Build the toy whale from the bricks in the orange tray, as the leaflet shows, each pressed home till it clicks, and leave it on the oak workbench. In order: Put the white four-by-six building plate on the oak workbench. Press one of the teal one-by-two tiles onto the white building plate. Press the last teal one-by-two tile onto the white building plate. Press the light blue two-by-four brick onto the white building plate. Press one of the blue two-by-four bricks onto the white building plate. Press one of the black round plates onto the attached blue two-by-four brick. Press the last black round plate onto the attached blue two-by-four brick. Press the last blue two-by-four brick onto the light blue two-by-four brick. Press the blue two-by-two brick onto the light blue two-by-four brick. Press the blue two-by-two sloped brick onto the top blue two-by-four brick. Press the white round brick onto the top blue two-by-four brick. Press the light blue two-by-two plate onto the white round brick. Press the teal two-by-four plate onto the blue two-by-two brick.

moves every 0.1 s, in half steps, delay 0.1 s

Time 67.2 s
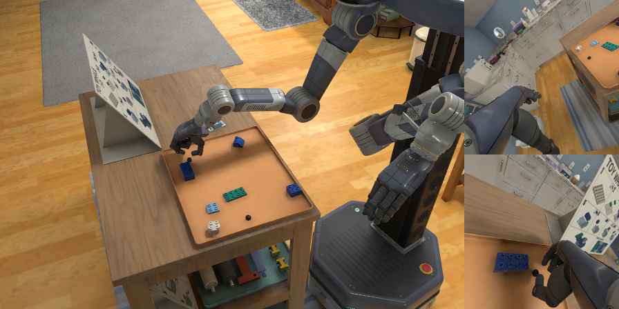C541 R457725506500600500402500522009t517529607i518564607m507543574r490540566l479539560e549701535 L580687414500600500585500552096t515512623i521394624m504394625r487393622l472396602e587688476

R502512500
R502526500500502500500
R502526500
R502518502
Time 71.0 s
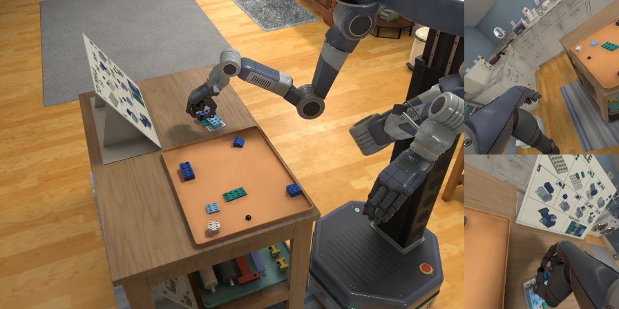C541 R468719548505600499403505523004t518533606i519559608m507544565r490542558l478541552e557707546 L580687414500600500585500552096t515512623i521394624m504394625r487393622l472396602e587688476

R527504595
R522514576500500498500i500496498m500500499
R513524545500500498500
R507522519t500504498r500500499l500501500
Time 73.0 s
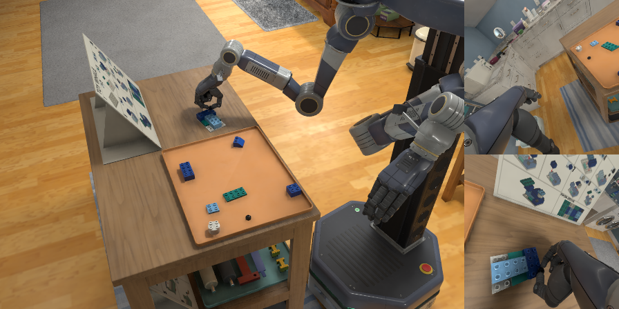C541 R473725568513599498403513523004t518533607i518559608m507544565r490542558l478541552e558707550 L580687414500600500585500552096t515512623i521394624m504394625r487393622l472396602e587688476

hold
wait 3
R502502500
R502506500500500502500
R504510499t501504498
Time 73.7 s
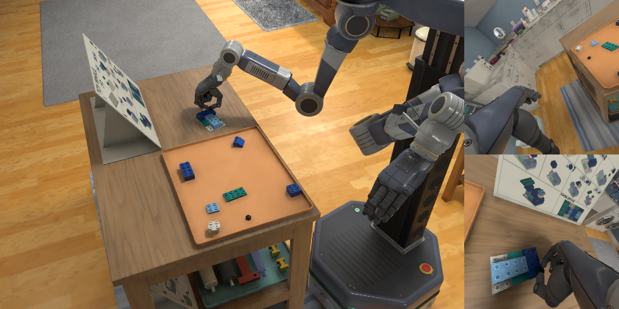C541 R473725568513599498403513523004t517533607i518559608m507544565r490542558l479541552e558707550 L580687414500600500585500552096t515512623i521394624m504394625r487393622l472396602e587688476

R504510499500500502500t501505497i501495498m500500499r500500499
R502508500t501506498r500501498l500501499
Rt501506497i501493497m500500498
R502504500500500498500t501507497
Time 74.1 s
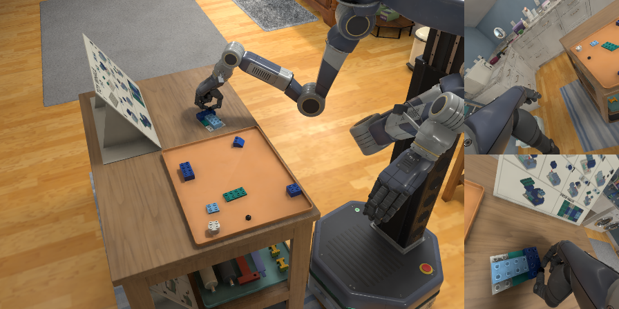C541 R473726568511599498403511523004t518533606i518559608m507544564r490543557l478541552e559708550 L580687414500600500585500552096t515512623i521394624m504394625r487393622l472396602e587688476

R502500500499500496500t501508497i501492497m500501499
Ri501492496r500500499
hold
hold
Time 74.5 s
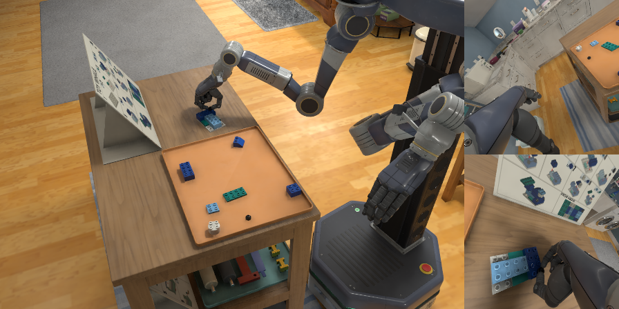C541 R473726568512599498403513523004t518533606i518559608m507545563r490543556l478542551e559707550 L580687414500600500585500552096t515512623i521394624m504394625r487393622l472396602e587688476

Rt501504498i501496498
Rt500499500i500499500r500500501
Rt500498500i500502500r500500501
Rt500497500i500503500
Rt500497500i500504500r500500499
Rt500499500i499503501
Ri499503501
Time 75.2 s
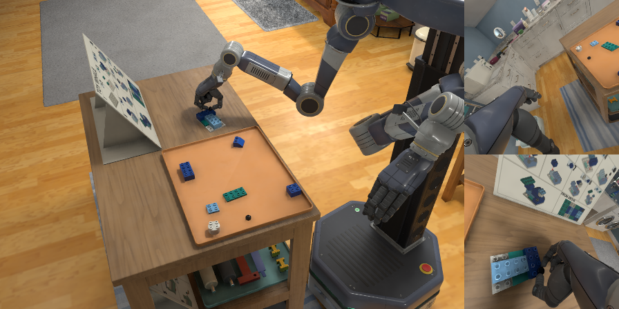C541 R473726568512599498403513523009t518530606i518561607m507545563r490543556l478542551e559707550 L580687414500600500585500552096t515512623i521394624m504394625r487393622l472396602e587688476

hold
R502498500
Ri499502501
Ri499502501
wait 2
R502488500t500499500i499503501
R503478495
R508474472500498500500m500499503r500499502l500499501
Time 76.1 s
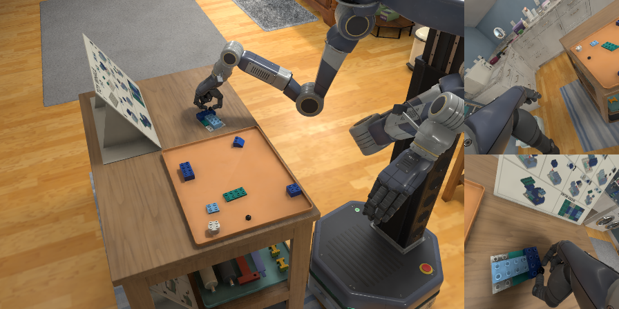C541 R473725568513599498403513523010t518530606i517564609m507545563r490543556l478542551e558707550 L580687414500600500585500552096t515512623i521394624m504394625r487393622l472396602e587688476

R514476445500496502500i500499499m500498507r500499504l501497503
R520482420500494502500m500498507r500499503l501498505
R525490403500492502500m499500506r500499506
R526496395501492504500m499500504l500500502
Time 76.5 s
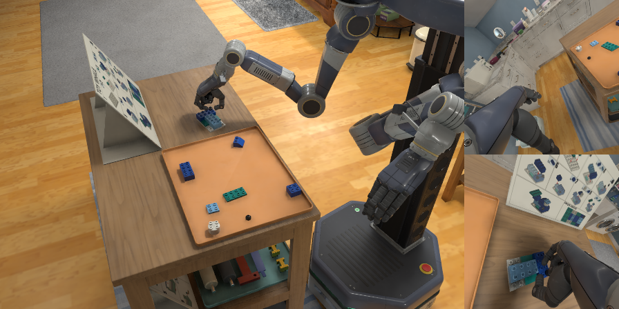C541 R475721558512599498403512520010t518529606i517565608m507543569r490541560l479539554e560708548 L580687414500600500585500552096t515512623i521394624m504394625r487393622l472396602e587688476

R526500395501494504500m500500503r500499505l500500502
R526498395500494502500m500500502r500500502
R526498397500492502500r500500502l500500502
R526500397498492502500l500500502
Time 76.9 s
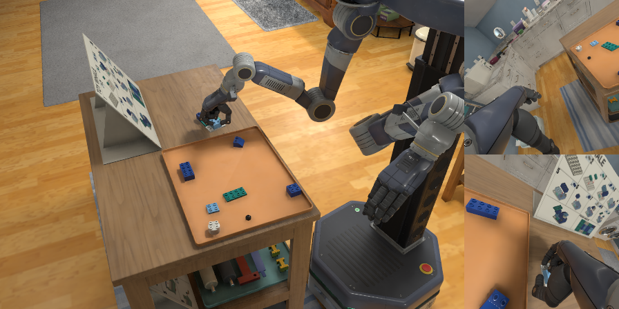C541 R480721537509600499402509515010t518529606i517565608m506543573r490540565l479539557e565709545 L580687414500600500585500552096t515512623i521394624m504394625r487393622l472396602e587688476

R526500395498492502500e499500492
R526498395501492504500
R526498397501494504500
R526498397498492502500
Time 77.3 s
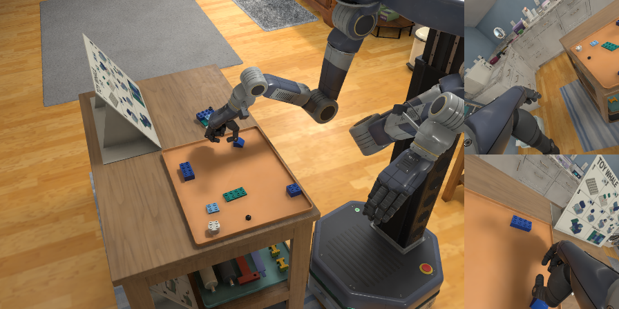C541 R486720511507600500401507509010t518529606i517565608m506543574r490540566l478539559e565709542 L580687414500600500585500552096t515512623i521394624m504394625r487393622l472396602e587688476

R526498397498492502500
R526498397499492504500
R524498395499492504500
R524498395500494502500
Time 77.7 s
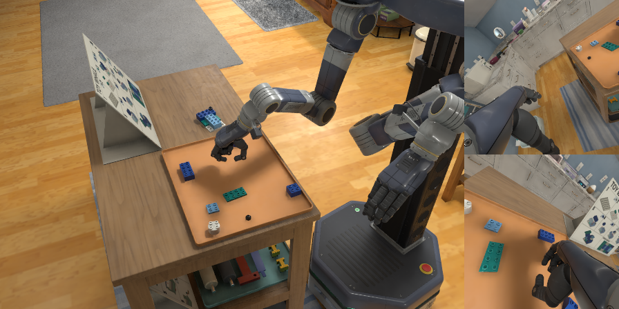C541 R491720488504600500400504503010t518529606i517565608m506543574r490540566l478539559e562708537 L580687414500600500585500552096t515512623i521394624m504394625r487393622l472396602e587688476

R526498397500494502500
R526498397499492504500
R526500397499492504500
R525504399498492502500
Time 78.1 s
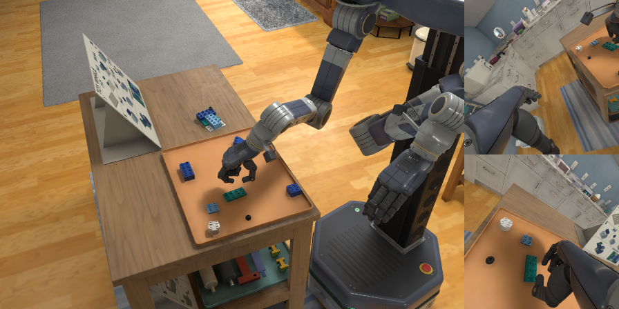C541 R496720465502600501400502498010t518529606i517565608m506543574r490540566l478539559e558703527 L580687414500600500585500552096t515512623i521394624m504394625r487393622l472396602e587688476

R524508407498494502500
R518518434498496502500
R510526462498496502500
R506518485
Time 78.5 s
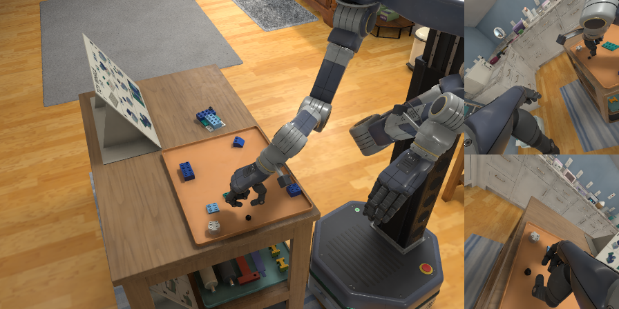C541 R501723446501600501400501494010t518529606i517565608m506543574r490540566l478539559e556698516 L580687414500600500585500552096t515512623i521394624m504394625r487393622l472396602e587688476

hold
hold
hold
R500500502
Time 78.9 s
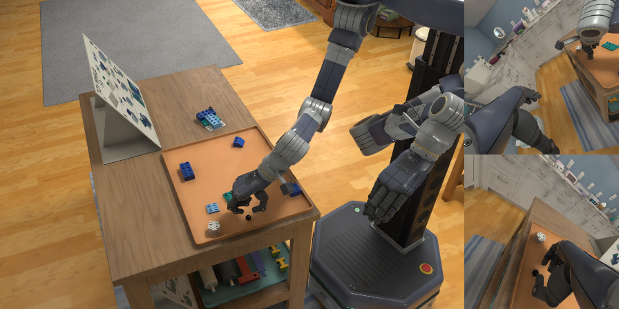C541 R501725444500600500400500493010t518529606i517565608m506543574r490540566l478539559e556698516 L580687414500600500585500552096t515512623i521394624m504394625r487393622l472396602e587688476

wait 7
R500498502
hold
hold
hold
R500512502500496500500
R500526502500494500500
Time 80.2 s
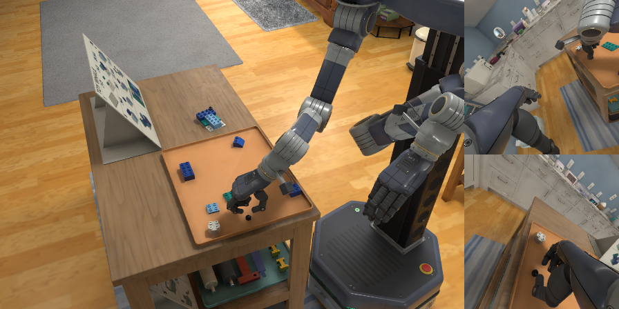C541 R501725444500600500400500493010t518529606i517565608m506543574r490540566l478539559e556698516 L580687414500600500585500552096t515512623i521394624m504394625r487393622l472396602e587688476

R502526502500496500500
R502518502
R502512502
R500508502
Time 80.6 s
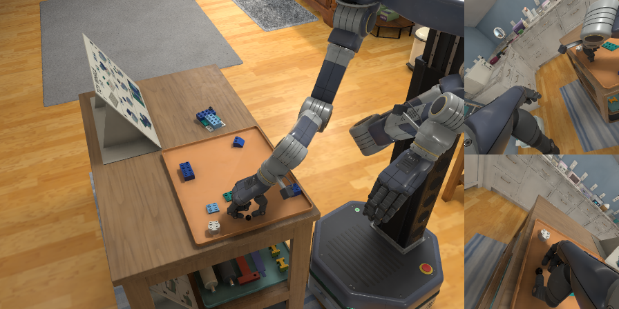C541 R501731444500600500401500490010t518529606i517565608m506543574r490540566l478539559e557699518 L580687414500600500585500552096t515512623i521394624m504394625r487393622l472396602e587688476

hold
hold
hold
Rt500505500i501495500
hold
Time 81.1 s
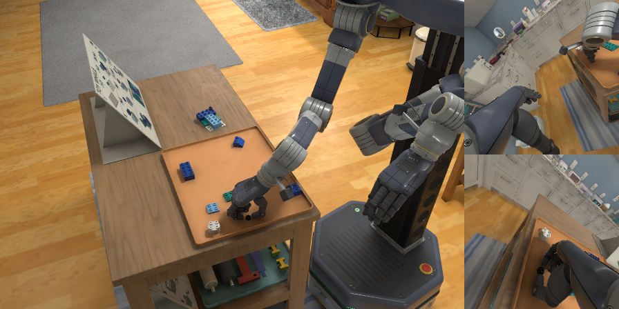C541 R501732444500600500401500490010t518529606i517565608m506543574r490540566l478539559e557700518 L580687414500600500585500552096t515512623i521394624m504394625r487393622l472396602e587688476

Ri501495500
Rt500501500i501495500
Rt500499499i500497498r500500499
Rt500503498i500495497m500500497r500500497l501500498
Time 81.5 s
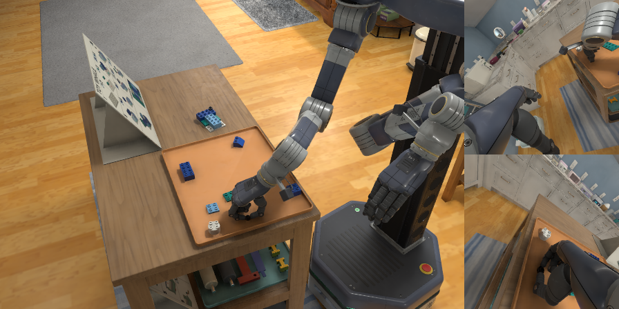C541 R501732444500600500401500490004t518533607i519560609m506543574r490540566l478539559e557700518 L580687414500600500585500552096t515512623i521394624m504394625r487393622l472396602e587688476

R502498500t501506496i501494496
R502494500i501495497m500500497r500500497l501501497
R502486502t501508497i502493497m500500497r500500497
R502478502i501492497m500500497r500500497l500500498
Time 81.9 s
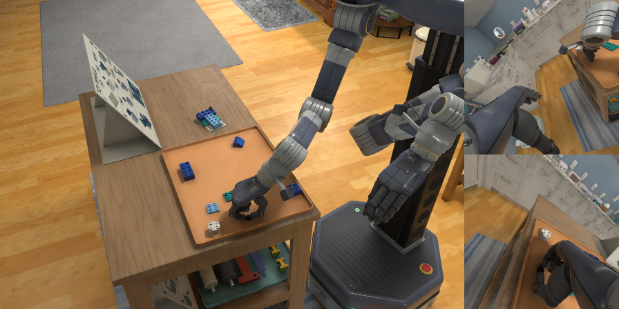C541 R501731444500600500401500490003t518533606i518559607m506543570r490540563l479540557e557699518 L580687414500600500585500552096t515512623i521394624m504394625r487393622l472396602e587688476

R500472502m500500497r500500497l500500498
R500468500m500500497r500500497l500500498
R500472500
R502486502m500500497r500501497l500501498
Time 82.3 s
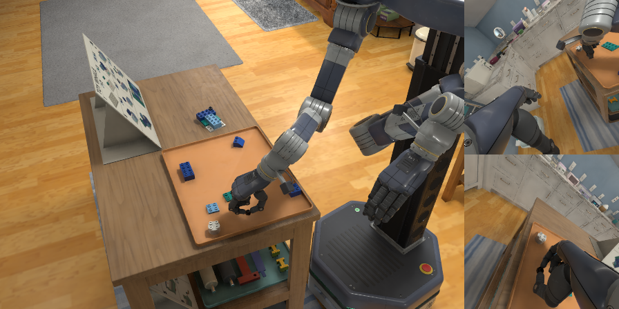C541 R501725444500600500401500490003t518533606i518559608m506544566r490540559l479540554e556698517 L580687414500600500585500552096t515512623i521394624m504394625r487393622l472396602e587688476

hold
hold
R495484519500492500500m500501499r499501499l500501498
R488468540500484500500
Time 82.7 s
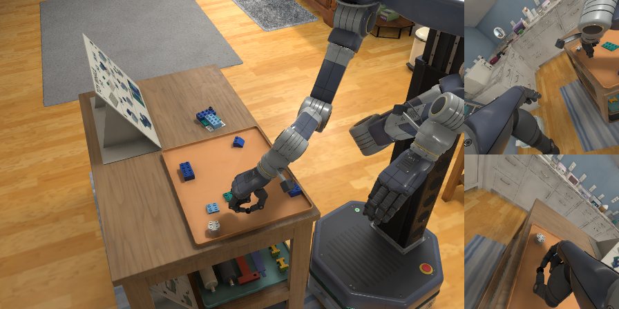C541 R501724444500600500401500489003t518533607i518559608m506544564r490541557l478541552e556698516 L580687414500600500585500552096t515512623i521394624m504394625r487393622l472396602e587688476

R478472570500478500500
R470486592502472500500m500501499r500501499e502528566
R467494602502470498500
R467498602500470498500
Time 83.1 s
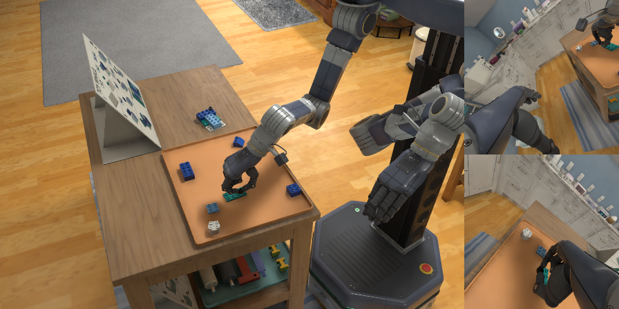C541 R495719460500600501404500471004t518533607i518559608m506545563r490542556l478542551e556703526 L580687414500600500585500552096t515512623i521394624m504394625r487393622l472396602e587688476

R467498602500470500500
R467498602502468500500
R467498602502468500500
R467498602502470500500
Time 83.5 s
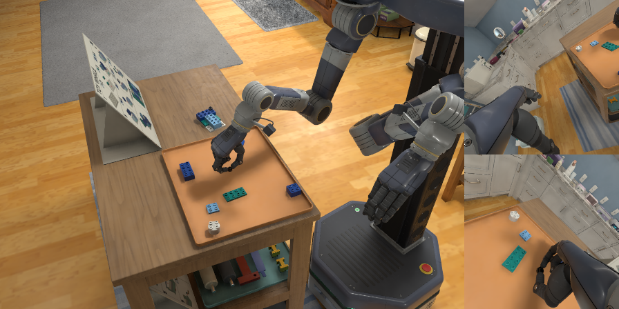C541 R488719483501600501414501449004t518533607i518559608m506545563r490543556l478542551e560707539 L580687414500600500585500552096t515512623i521394624m504394625r487393622l472396602e587688476

R467500602502470500500
R467498602502470500500
R467498602502470500500
R467498602502468500500
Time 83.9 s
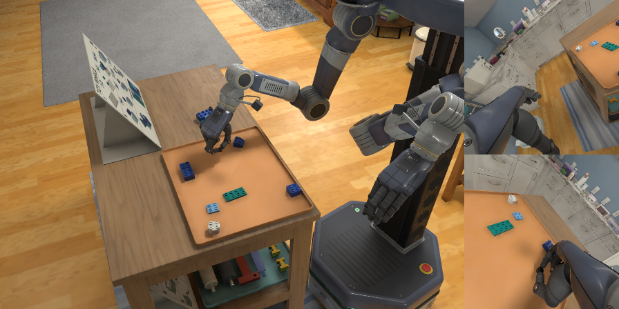C541 R480719505501600502427502431004t518533607i518558608m506545563r490543556l478542551e559708545 L580687414500600500585500552096t515512623i521394624m504394625r487393622l472396602e587688476

R467498602504468499500
R467498600502470500500
R467498600502470500500
R469498602502468500500
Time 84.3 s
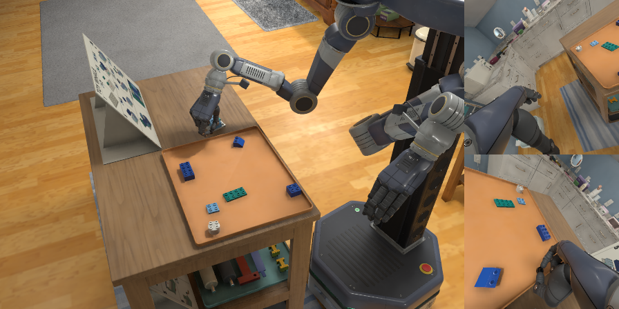C541 R474719525500600504443503418004t518533607i518558608m506545563r490543556l478542551e552704551 L580687414500600500585500552096t515512623i521394624m504394625r487393622l472396602e587688476

R469498602502468500500
R469498600502470502500
R468502596502472502500
R473508587502474500500
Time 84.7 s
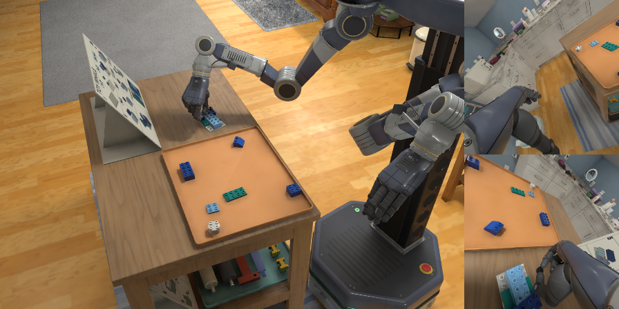C541 R465719550499600505466504406004t518533607i518558608m506545563r490543556l478542551e541697560 L580687414500600500585500552096t515512623i521394624m504394625r487393622l472396602e587688476

R483518561502482500500
R493524531502490502500
R500516510
hold
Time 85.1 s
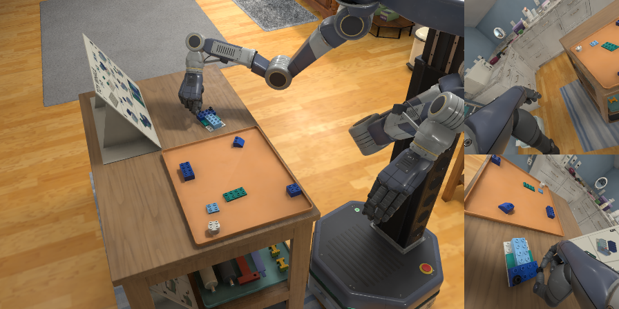C541 R462723562499600505478505403004t518533607i518558608m506545563r490543556l478542551e535690567 L580687414500600500585500552096t515512623i521394624m504394625r487393622l472396602e587688476

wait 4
R502498498
hold
hold
hold
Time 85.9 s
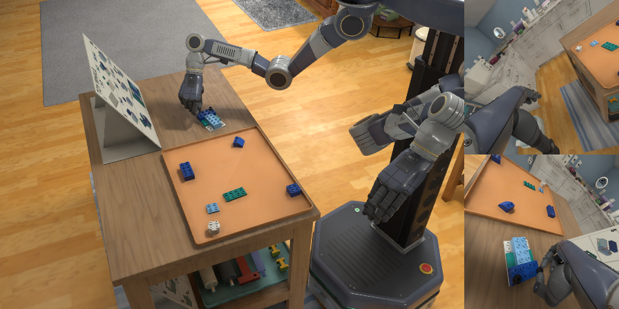C541 R461724561498600506478505403004t518533607i518558608m506545563r490543556l478542551e535690567 L580687414500600500585500552096t515512623i521394624m504394625r487393622l472396602e587688476

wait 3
R504500499500500502500
R504500497501500504500
R502502500
R502504500
R502504500
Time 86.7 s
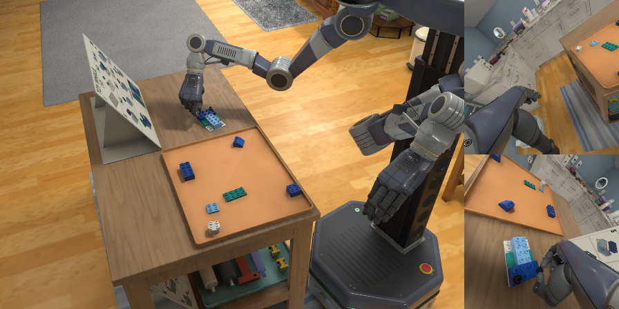C541 R461724561497600506478505403004t518533607i518558608m506545563r490543556l478542551e536691566 L580687414500600500585500552096t515512623i521394624m504394625r487393622l472396602e587688476

hold
R504500499
hold
hold
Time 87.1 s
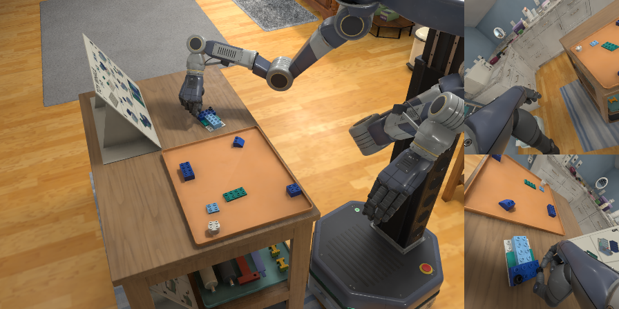C541 R461725561497600506478505403004t518533607i518558608m506545563r490543556l478542551e536691566 L580687414500600500585500552096t515512623i521394624m504394625r487393622l472396602e587688476

hold
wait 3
R502502500
R502506500498500502500
R502510500
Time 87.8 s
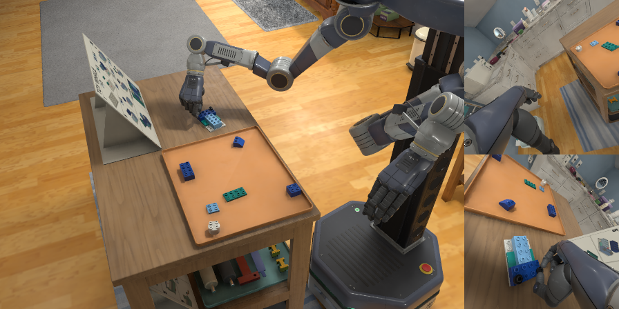C541 R462725561497600506478505403004t518533606i518558608m506545563r490543556l478542551e536691566 L580687414500600500585500552096t515512623i521394624m504394625r487393622l472396602e587688476

R502510500498500500500
R502508500
Rt500507497
R502504498
R502500498502500500500
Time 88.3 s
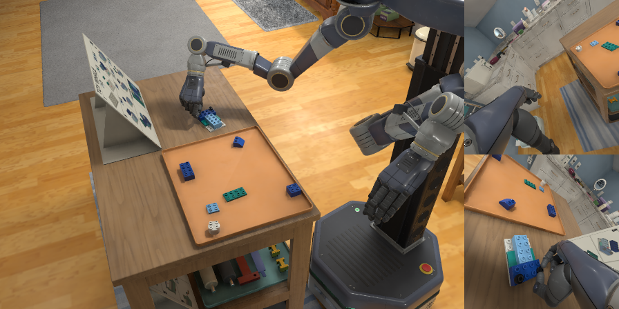C541 R461726561496600504478503403004t518533606i518559608m506545563r490543556l478542551e536691566 L580687414500600500585500552096t515512623i521394624m504394625r487393622l472396602e587688476

hold
R502500500502500500500
R504500499
hold
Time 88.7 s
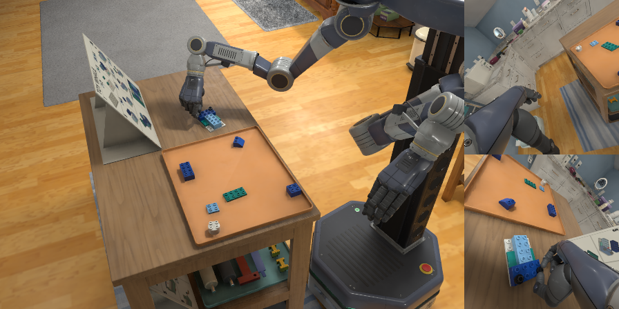C541 R461726561496600506478505403004t518533606i518559608m506545563r490543556l478542551e536692566 L580687414500600500585500552096t515512623i521394624m504394625r487393622l472396602e587688476

Rt500505498i501494497
Rt500502499i500498499
Rt500499500i500501500
Rt500497500i500502500
Ri499503500
R502498500
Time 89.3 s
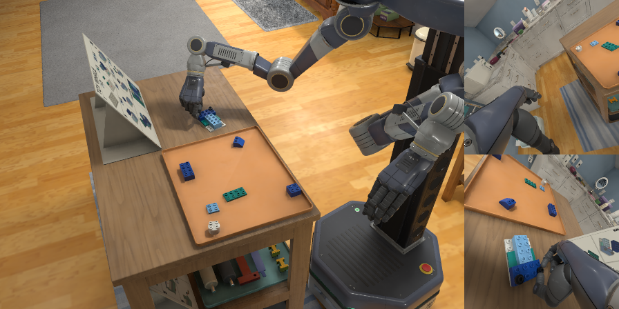C541 R462726561496600506478505403006t518532606i518560608m506545563r490543556l478542551e536692566 L580687414500600500585500552096t515512623i521394624m504394625r487393622l472396602e587688476

Rt501500500i500502500m500500501
Rt500501500
Rm500499505r500497503l500499501
Rm500498507r500498506l501498505
Rm500498508r500499505l500498504
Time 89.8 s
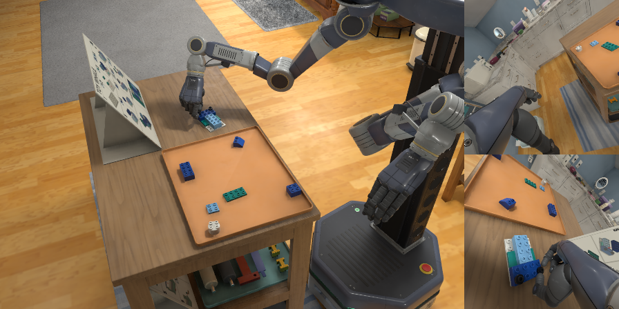C541 R461726561496600506478505403007t518531606i518563608m506544566r490541557l478541551e536692566 L580687414500600500585500552096t515512623i521394624m504394625r487393622l472396602e587688476

R501494496t499496500i499504499m500500506r500500503l501499506
R501480482500502500500t499491500i499509499r500501504
R500466462498506498500l501500504
R496468436498508498500m500500501r500500502l500500502
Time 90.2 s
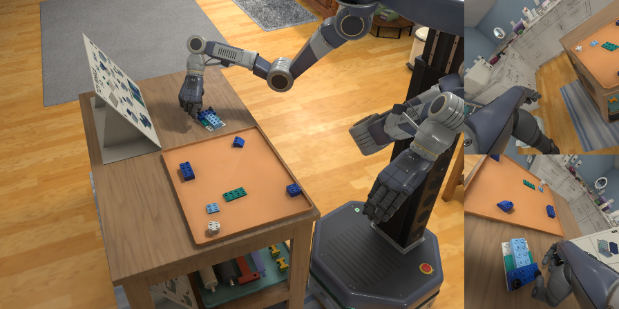C541 R461723559497600506476505403016t517525606i517569607m506544573r490541563l479539558e536692565 L580687414500600500585500552096t515512623i521394624m504394625r487393622l472396602e587688476

R495478414498508500500r500500502
R493488404498510500500r500499501
R493490402498510498500
R493490404498510498500
